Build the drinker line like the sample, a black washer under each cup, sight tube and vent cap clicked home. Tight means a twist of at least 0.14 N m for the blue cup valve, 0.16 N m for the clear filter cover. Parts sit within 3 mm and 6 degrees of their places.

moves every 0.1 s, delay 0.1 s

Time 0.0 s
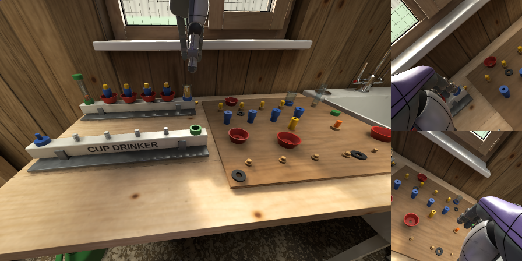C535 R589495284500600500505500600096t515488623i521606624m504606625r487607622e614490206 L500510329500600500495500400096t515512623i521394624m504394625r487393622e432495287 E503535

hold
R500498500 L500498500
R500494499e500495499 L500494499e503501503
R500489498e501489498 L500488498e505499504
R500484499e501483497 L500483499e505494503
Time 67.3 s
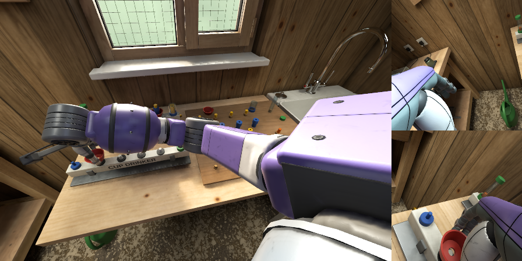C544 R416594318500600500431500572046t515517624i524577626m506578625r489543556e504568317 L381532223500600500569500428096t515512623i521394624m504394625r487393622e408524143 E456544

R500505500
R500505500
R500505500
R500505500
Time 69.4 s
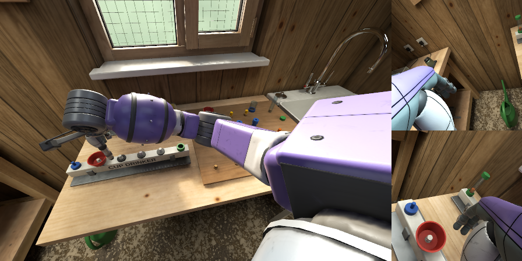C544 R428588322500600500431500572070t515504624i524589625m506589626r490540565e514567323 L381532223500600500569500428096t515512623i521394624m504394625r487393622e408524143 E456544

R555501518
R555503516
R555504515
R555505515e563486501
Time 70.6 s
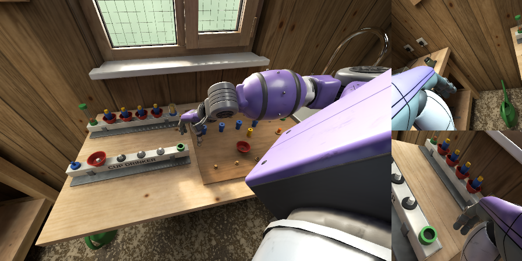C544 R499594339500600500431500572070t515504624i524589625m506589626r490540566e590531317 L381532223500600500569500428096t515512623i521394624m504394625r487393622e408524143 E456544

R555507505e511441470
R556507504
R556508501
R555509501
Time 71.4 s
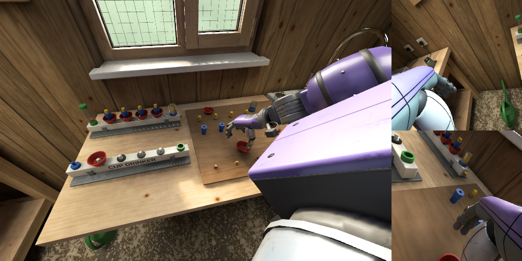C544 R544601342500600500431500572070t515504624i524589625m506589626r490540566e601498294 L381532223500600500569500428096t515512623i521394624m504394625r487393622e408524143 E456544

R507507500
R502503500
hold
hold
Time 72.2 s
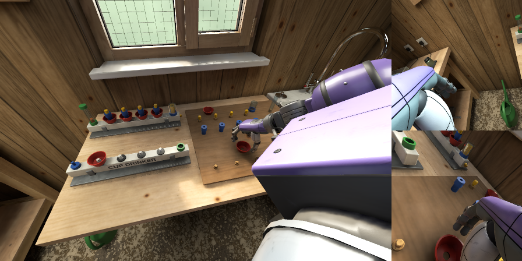C544 R548607341500600500431500572063t515508624i524586625m506586626r490540566e603503294 L381532223500600500569500428096t515512623i521394624m504394625r487393622e408524143 E456544

R500506500t500507500i500498500m500497499r500500499
Rt500509499i500497500m500497499r500500497
Rt500512499i499493500m500493499
Rt500510499i499493500m500493499r500500497
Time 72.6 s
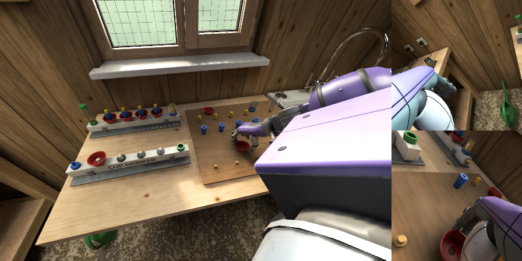C544 R548610341500600500431500572049t515516624i524580625m506581625r490540565e604506294 L381532223500600500569500428096t515512623i521394624m504394625r487393622e408524143 E456544

Rt500510499m500493499r500500497
Ri500494499m500493499
R499499500t501511499r500500497
R498492500r500501497
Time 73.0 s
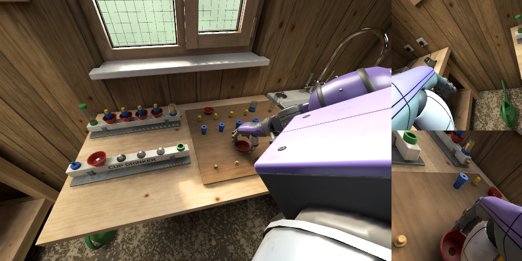C544 R548610341500600500431500572046t515517624i523578626m506579625r490540561e604506294 L381532223500600500569500428096t515512623i521394624m504394625r487393622e408524143 E456544

R495484500
R484478501r500501497
R472476502
R461479502
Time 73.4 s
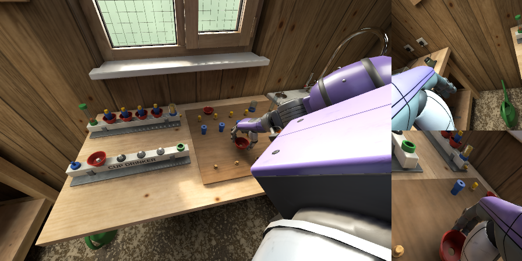C544 R544603342500600500431500572046t515517624i524577625m506579625r490541558e602500295 L381532223500600500569500428096t515512623i521394624m504394625r487393622e408524143 E456544

R453481501r500501499
R449484500
R447486500
R447488499
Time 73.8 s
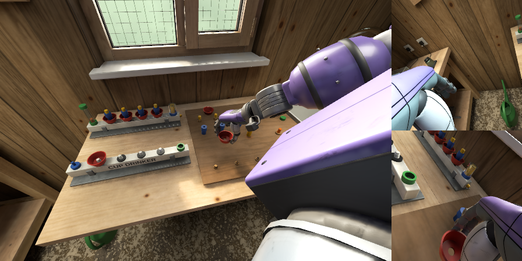C544 R526595342501600500431501572046t515517624i524577625m506579625r490542556e595498303 L381532223500600500569500428096t515512623i521394624m504394625r487393622e408524143 E456544

R449490497
R452491496501500501500
R459492496
R462493496e484595516
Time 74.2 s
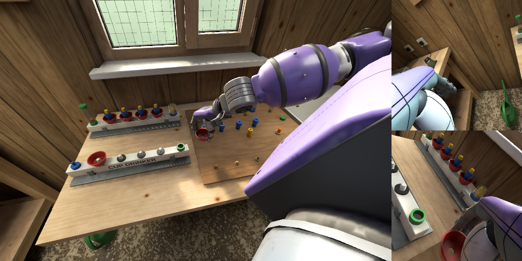C544 R504591340500600500431501572046t515517624i524577625m506579625r490543556e591516315 L381532223500600500569500428096t515512623i521394624m504394625r487393622e408524143 E456544

R459493495e466599514
R450493492e444583517
R447494489e434561516
R447493488e431542513
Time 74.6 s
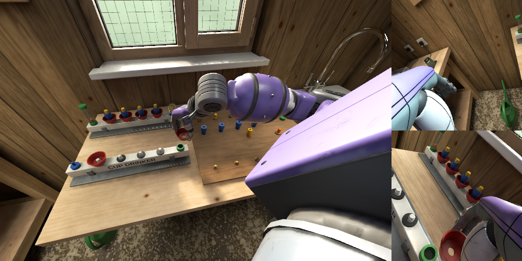C544 R486588338500600500431500572046t515517624i524577625m506579625r490543556e578554322 L381532223500600500569500428096t515512623i521394624m504394625r487393622e408524143 E456544

R449494486e434527509
R448495485e436518505
R449497484e440512501
R449499483
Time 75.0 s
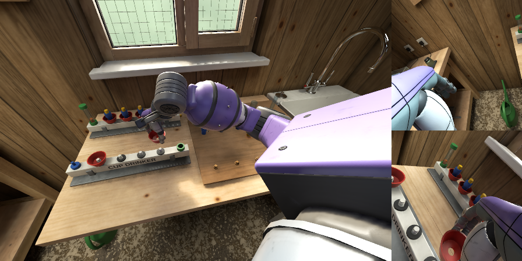C544 R463585333500600500431500572046t515517624i524577625m506579625r490543556e549568326 L381532223500600500569500428096t515512623i521394624m504394625r487393622e408524143 E456544

R451502482
R454505482
R460510484
R469513487
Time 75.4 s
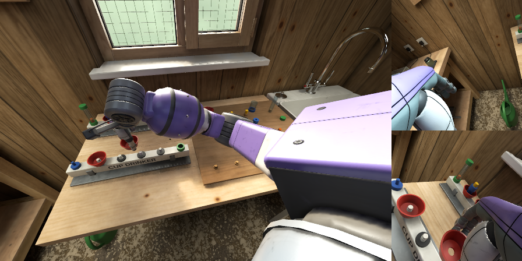C544 R442586325501600500431500572046t515517624i524577625m506579625r490543556e525571324 L381532223500600500569500428096t515512623i521394624m504394625r487393622e408524143 E456544

R482515492
R493513497
R498508499
R500503500
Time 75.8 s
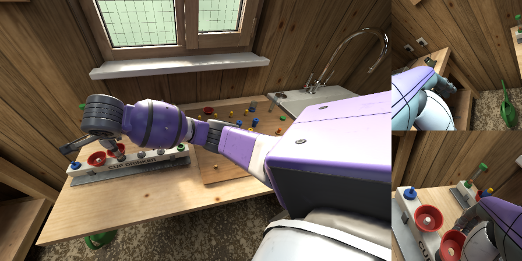C544 R433592321500600500431500572046t515517624i524577625m506579625r490543556e518573320 L381532223500600500569500428096t515512623i521394624m504394625r487393622e408524143 E456544

hold
hold
hold
R500502500
R500503500
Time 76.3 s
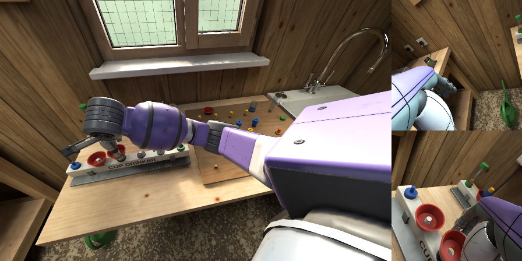C544 R433592321500600500431500572046t515517624i524577625m506579625r490543556e518574320 L381532223500600500569500428096t515512623i521394624m504394625r487393622e408524143 E456544

R500505500
R500505500
R500505500
R500505500
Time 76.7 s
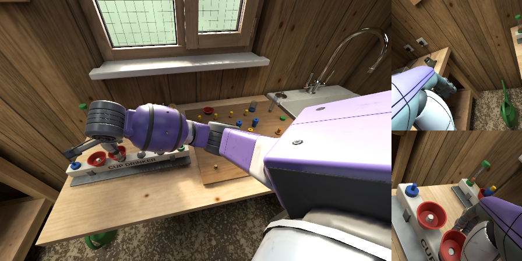C544 R433595321500600500431500572046t515517624i524577625m506579625r490543556e519574319 L381532223500600500569500428096t515512623i521394624m504394625r487393622e408524143 E456544

R500505500
R500505500
R500505500
R500505500
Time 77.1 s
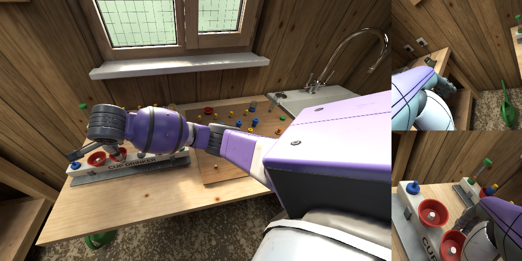C544 R433597321500600500431500572046t515517624i524577625m506579625r490543556e519575319 L381532223500600500569500428096t515512623i521394624m504394625r487393622e408524143 E456544

hold
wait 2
R500500500t500505500i500498500m500497500
R500501500t500499500i500501500m500501500
hold
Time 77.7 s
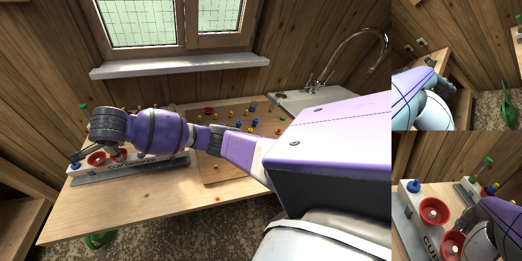C544 R433598321500600500431500572045t515518625i524577625m506579625r490543556e520576319 L381532223500600500569500428096t515512623i521394624m504394625r487393622e408524143 E456544

Rt500499500i500502500m500502500
Rt500498500i500502500m500502500
R500499500t500497500i500504500m500503500
R500491500t500490500i500509500m500508500r500499504e498494504
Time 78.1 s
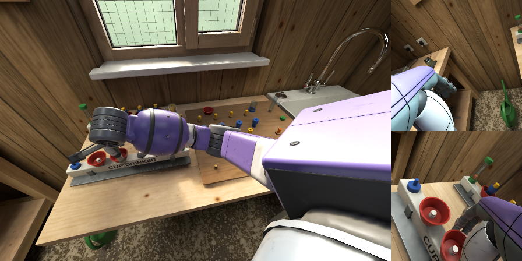C544 R433598321500600500431500572049t515516625i524579625m506581625r490543556e520576319 L381532223500600500569500428096t515512623i521394624m504394625r487393622e408524143 E456544

R501482501t500490500i500509500m500508500r500498506e496490506
R505476506r500497507e499488508
R511473512500499500500r500499506
R521472521500498500500
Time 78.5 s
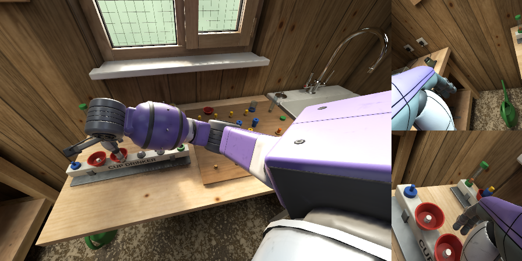C544 R434592322500600500431500572068t515506625i524588625m507589625r490540561e519573321 L381532223500600500569500428096t515512623i521394624m504394625r487393622e408524143 E456544

R530474529500498500500
R534478534499498500500r500500501
R535481535499497499500r500500501
R537482537500497499500
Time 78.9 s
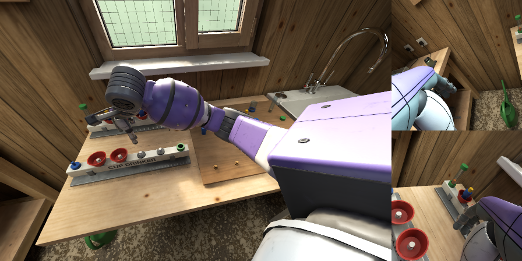C544 R445581333499600500429500570069t515505625i524589625m507589625r490540565e529567327 L381532223500600500569500428096t515512623i521394624m504394625r487393622e408524143 E456544

R537484537500497500500
R538485538500498500500
R537486538500498500500
R537487537500497500500e535483502
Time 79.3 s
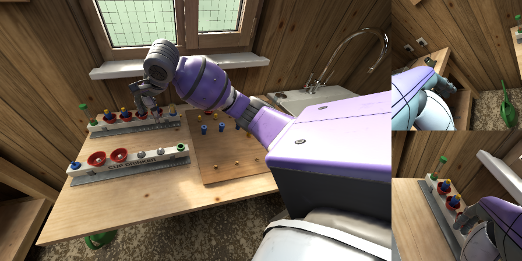C544 R461573350500600500426500567070t515505625i524589625m507589625r490540566e546561330 L381532223500600500569500428096t515512623i521394624m504394625r487393622e408524143 E456544

R538488538500497500500e534482500
R538490538500498500500
R538492538500498500500
R537495537500497500500
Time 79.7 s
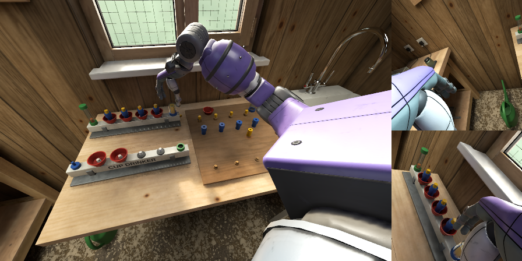C544 R478568366500600500423500564070t515505625i524589625m507589625r490540566e560554330 L381532223500600500569500428096t515512623i521394624m504394625r487393622e408524143 E456544

R538496538500497500500
R538501538500498500500
R539505539501498500500
R538513537501497499500
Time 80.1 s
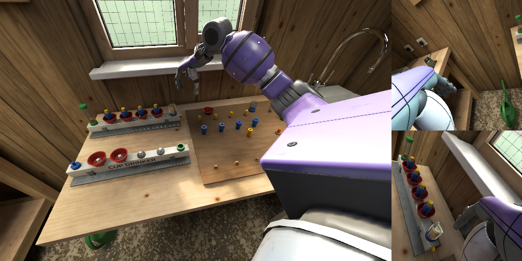C544 R494567382500600499420500561070t515505625i524589625m507589625r490540566e567550328 L381532223500600500569500428096t515512623i521394624m504394625r487393622e408524143 E456544

R535520535
R530530531500498500500
R526538526500498500500
R520546520
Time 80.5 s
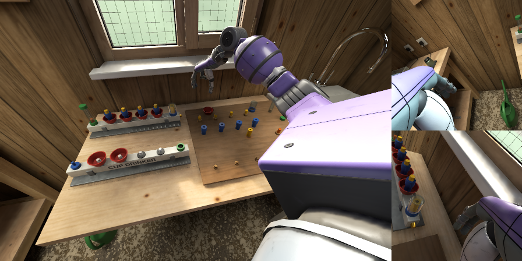C544 R509575398500600500418500558070t515505625i524589625m507589625r490540566e569550328 L381532223500600500569500428096t515512623i521394624m504394625r487393622e408524143 E456544

R514549514501499500500
R508544508
R505540505
R502529502500500499500
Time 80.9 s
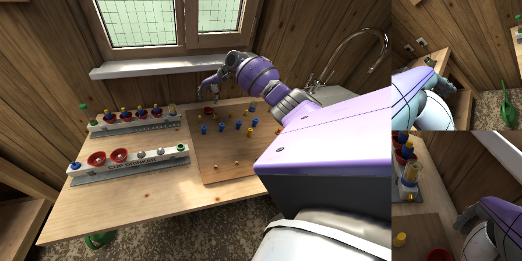C544 R516595404499600500417500556070t515505625i524589625m507589625r490540566e568556326 L381532223500600500569500428096t515512623i521394624m504394625r487393622e408524143 E456544

R500521500
R500511500
hold
hold
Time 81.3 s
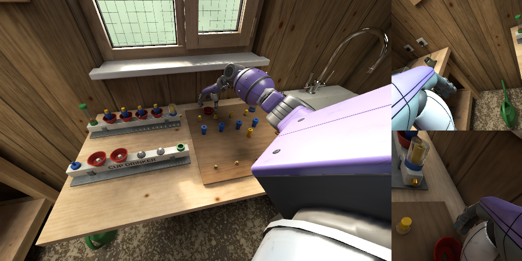C544 R516605405500600500417500556070t515505625i524589625m507589625r490540566e566559326 L381532223500600500569500428096t515512623i521394624m504394625r487393622e408524143 E456544

hold
R500505500t500504500i500494500m500494500
R499511501t500510500i500488500m500489500
R499513501t500511500i500488500m500488500
R500510501t500510500i500495500m500495500
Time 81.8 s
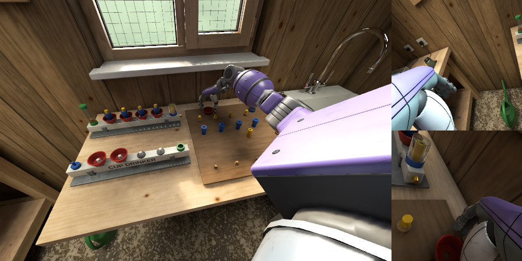C544 R516607405500600500417500556061t515508625i524584625m507584625r490540566e565560326 L381532223500600500569500428096t515512623i521394624m504394625r487393622e408524143 E456544

R500505500t500499500
Rt500502500i499499500m500499500r500500499
Rt500505499i499496500m500495499r500500497
Rt500511498i499493499m500493498
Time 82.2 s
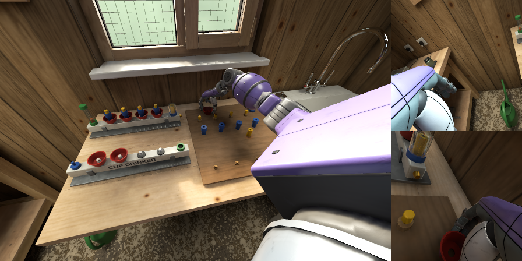C544 R516610405500600500417500556051t515513625i524578625m507579625r490540566e564561325 L381532223500600500569500428096t515512623i521394624m504394625r487393622e408524143 E456544

Rr500500497
Rt500511499i500493499m500493499r500500497
R500499500
R500491500r500500497
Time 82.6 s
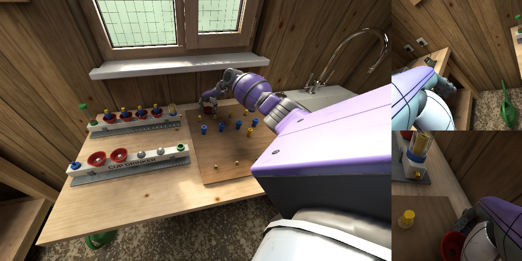C544 R516610405500600500417500556046t515515624i524575625m507577625r490540562e564561325 L381532223500600500569500428096t515512623i521394624m504394625r487393622e408524143 E456544

R500481500t501511499r500501497
R499469498
R498459496r500501497
R493452492e510482503
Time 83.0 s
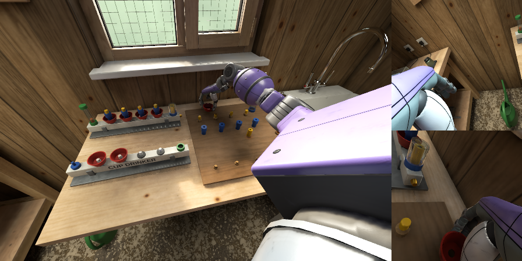C544 R516602405500600500417500556046t515515624i524575625m507577625r490541558e566558326 L381532223500600500569500428096t515512623i521394624m504394625r487393622e408524143 E456544

R488451487500501500500t501511499i499494500m499493499r500501498e511482501
R483454480500502500500
R478459474500502500500
R473465468500502501500
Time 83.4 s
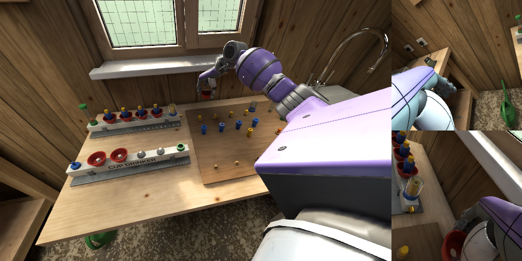C544 R511582399501600500418500557041t516518624i523572626m506575625r490542556e570551327 L381532223500600500569500428096t515512623i521394624m504394625r487393622e408524143 E456544

R470472464499503501500
R467479461499503500500
R467484461500503500500
R465488459500503500500t499511498i500495499m501493498r500501500
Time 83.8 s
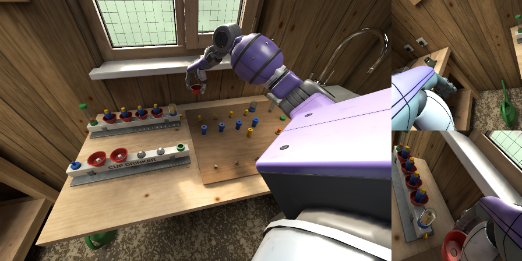C544 R499569384500600501421500561041t516518624i523572626m506575625r490542556e571549327 L381532223500600500569500428096t515512623i521394624m504394625r487393622e408524143 E456544

R464491458499503501500
R464494458499503501500
R464497458499503500500
R465500458500503500500
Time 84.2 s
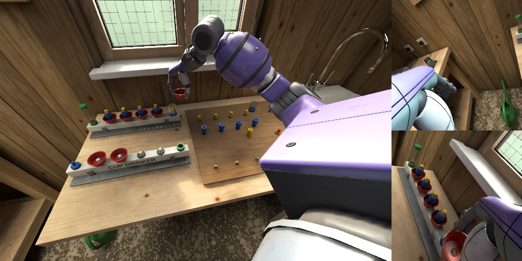C544 R483565366500600501423499564041t515517624i524572625m507575625r490543556e565552329 L381532223500600500569500428096t515512623i521394624m504394625r487393622e408524143 E456544

R465502458500503500500
R464505458499503500500
R465509459499503500500
R466515460500503500500t501511499
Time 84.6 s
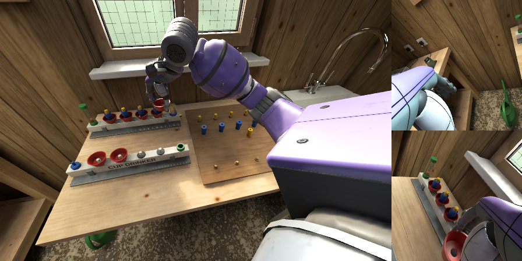C544 R468566348500600500427500568041t515517624i524572625m507575625r490543556e550557331 L381532223500600500569500428096t515512623i521394624m504394625r487393622e408524143 E456544

R467520461500502500500
R471528466500502500500e473516493
R477536472500502500500
R484540481
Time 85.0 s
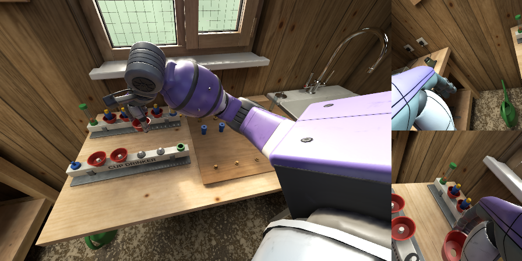C544 R454574331500600500430500571041t515517624i524572625m507575625r490543556e536563329 L381532223500600500569500428096t515512623i521394624m504394625r487393622e408524143 E456544

R492538489500501500500
R496530495
R499520499t502512498
R500510500
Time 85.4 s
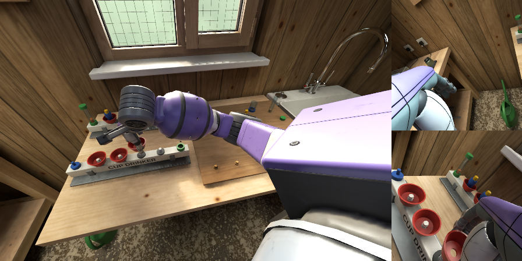C544 R450590325500600500431500572041t515517624i524572625m507575625r490543556e534571325 L381532223500600500569500428096t515512623i521394624m504394625r487393622e408524143 E456544

hold
hold
R500500500
R500502501
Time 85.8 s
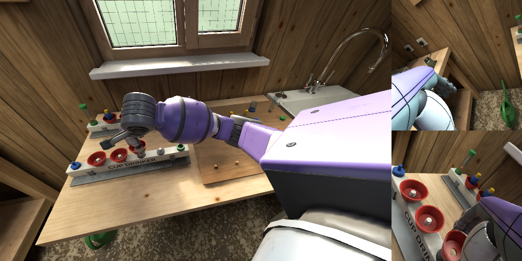C544 R450592325500600500431500572041t516518624i524572625m507575625r490543556e535572324 L381532223500600500569500428096t515512623i521394624m504394625r487393622e408524143 E456544

R499505501
R499506501
R499506500
R500505500
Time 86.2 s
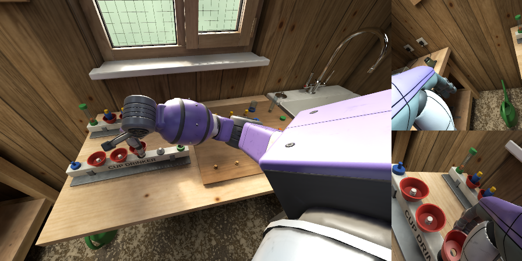C544 R449594326500600500431500572041t516518624i524572625m507575625r490543556e535573324 L381532223500600500569500428096t515512623i521394624m504394625r487393622e408524143 E456544

R500505500
R500505501
R500505501
R500505500t500511499i499495499
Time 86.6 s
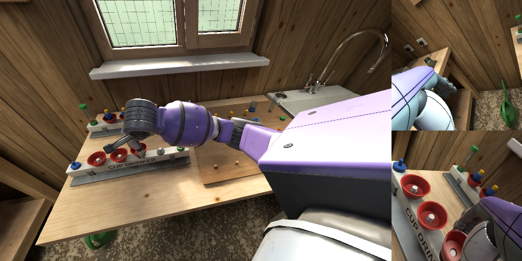C544 R449596326500600500431500572041t516518624i524572625m507575625r490543556e536573323 L381532223500600500569500428096t515512623i521394624m504394625r487393622e408524143 E456544

R500505500
R500506500
R500506500
hold
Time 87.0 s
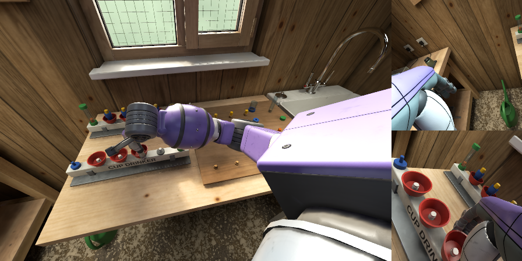C544 R449599326500600500431500572041t516517625i524572625m507574625r490543556e537574323 L381532223500600500569500428096t515512623i521394624m504394625r487393622e408524143 E456544

hold
R500502500t499511498i499496499m499495499
Rt500505500i500498500m500498500
Rt500499500i500501500m500501500
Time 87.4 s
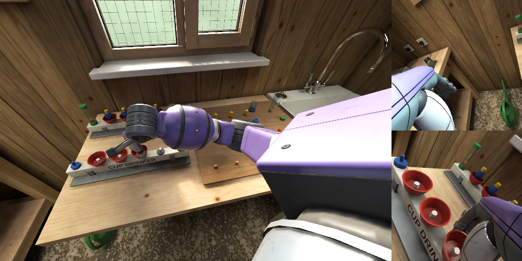C544 R449600326500600500431500572039t516518624i523571625m506574625r490543556e537575322 L381532223500600500569500428096t515512623i521394624m504394625r487393622e408524143 E456544

Rt500498500i500502500
Rt500497500i500502500m500502500
Rt500497500i500503500m500503500
Rt500496500i500504500m500504500
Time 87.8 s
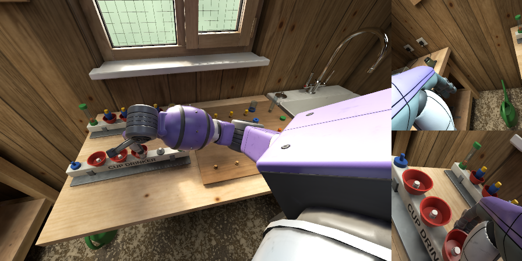C544 R449600326500600500431500572044t516515625i524573625m507576625r490543556e537575322 L381532223500600500569500428096t515512623i521394624m504394625r487393622e408524143 E456544

R500499500t500492500i500512500m500509500r500498504
R500491500t499490500i500514500m500512500r500497506
R500483500r500497507
R504477502r500499506e499489508
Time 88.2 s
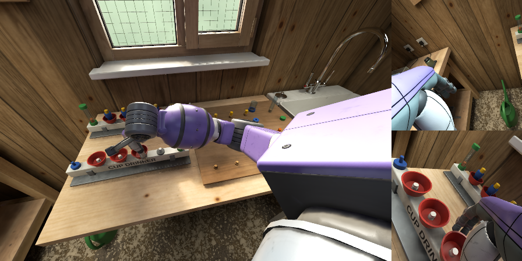C544 R449597326500600500431500572065t516507625i524586625m507586625r490541560e537574323 L381532223500600500569500428096t515512623i521394624m504394625r487393622e408524143 E456544

R511475504r500500504
R524476508
R536482512r500500501
R546488515r500500501
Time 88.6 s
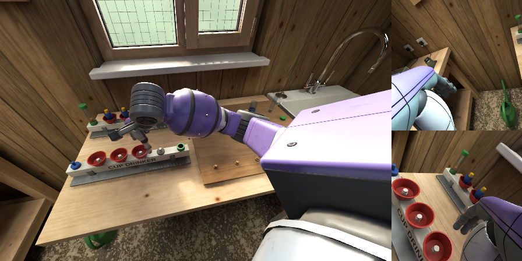C544 R457587328500600501431500572070t515504625i524589625m507590625r490540565e540569326 L381532223500600500569500428096t515512623i521394624m504394625r487393622e408524143 E456544

R550492516
R552496516499500500500
R552499516e567463490
R551500515e566449486
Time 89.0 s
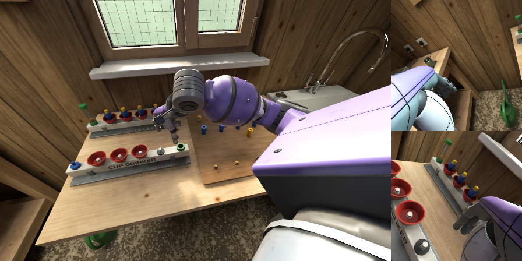C544 R478584335500600500431500572070t515504625i524589625m507590625r490540566e564561326 L381532223500600500569500428096t515512623i521394624m504394625r487393622e408524143 E456544

R551501514e563429481
R547502512e550409479
R542501511e529403476
R545502512e518410470
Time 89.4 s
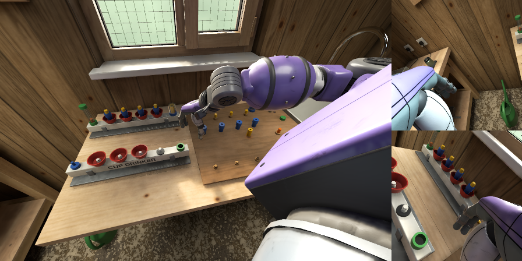C544 R499585341500600500431500572070t515504625i524589625m507590625r490540566e589532318 L381532223500600500569500428096t515512623i521394624m504394625r487393622e408525143 E456544

R549503512
R554503512
R554504511
R554505511
